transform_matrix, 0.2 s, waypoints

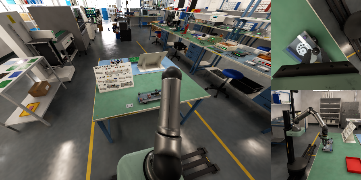R 582 -320 872, 0 -1 -100, -84 54 0, 32. Base. Camera 13 132 1567, 70 -16 -70, -22 -98 0
matrix: -0.543 -0.840 -0.001 0.582 -0.840 0.543 -0.005 -0.320 0.005 -0.002 -1.000 0.872; gripper: 0.032
base: 0.000 0.000 0.000

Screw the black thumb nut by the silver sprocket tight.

matrix: -0.124 -0.992 0.002 0.582 -0.992 0.124 -0.001 -0.320 0.001 -0.002 -1.000 0.871
